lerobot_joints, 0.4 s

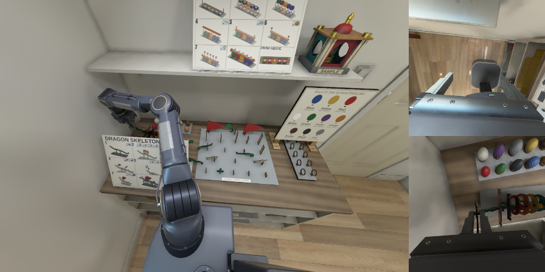R joints -113 -51 -117 59 -73 83 -100, 454 -634 172, -2 -17 -98, -99 11 0, 13. L joints -15 12 2 98 -20 77 23, 410 175 323, 0 0 -100, 0 -100 0, 110. Torso joints 531. Base. Head -86 49. Camera -22 -79 761, 5 -65 -76, -100 -7 0
{"right_j1.pos": -112.5, "right_j2.pos": -50.7, "right_j3.pos": -117.4, "right_j4.pos": 59.0, "right_j5.pos": -72.7, "right_j6.pos": 83.4, "right_j7.pos": -100.1, "right_grip.pos": 12, "left_j1.pos": -15.1, "left_j2.pos": 12.3, "left_j3.pos": 2.4, "left_j4.pos": 98.2, "left_j5.pos": -20.2, "left_j6.pos": 76.7, "left_j7.pos": 23.4, "left_grip.pos": 100, "t1.pos": 531.1, "forward.pos": 0.0, "left.pos": 0.0, "turn_left.pos": 0.0, "pan.pos": -85.9, "tilt.pos": 49.5}

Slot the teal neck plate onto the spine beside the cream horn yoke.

{"right_j1.pos": -112.7, "right_j2.pos": -48.9, "right_j3.pos": -116.3, "right_j4.pos": 58.0, "right_j5.pos": -71.7, "right_j6.pos": 85.7, "right_j7.pos": -101.2, "right_grip.pos": 12, "left_j1.pos": -15.1, "left_j2.pos": 12.2, "left_j3.pos": 2.4, "left_j4.pos": 98.3, "left_j5.pos": -20.2, "left_j6.pos": 76.6, "left_j7.pos": 23.4, "left_grip.pos": 100, "t1.pos": 531.1, "forward.pos": -0.1, "left.pos": 0.0, "turn_left.pos": 0.0, "pan.pos": -85.8, "tilt.pos": 49.5}
